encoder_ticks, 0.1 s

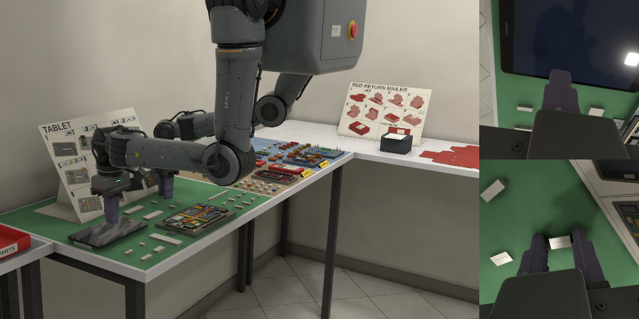R joints 22 -2 -15 57 -19 -79 -34, 527 -124 12, 0 0 -100, 92 -39 0, 28. L joints -3 -2 4 96 -22 -94 19, 410 235 62, 0 0 -100, 2 -100 0, 0. Torso joints 638. Base. Camera -557 1192 583, 50 -83 -26, -85 -53 3
2303,2026,1883,2696,1830,1154,1663,28,2013,2026,2099,3146,1795,982,2263,0,638,0,0,2048

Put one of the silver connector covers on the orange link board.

2304,2027,1880,2694,1832,1155,1664,19,2013,2026,2099,3146,1795,981,2262,0,638,0,0,2048
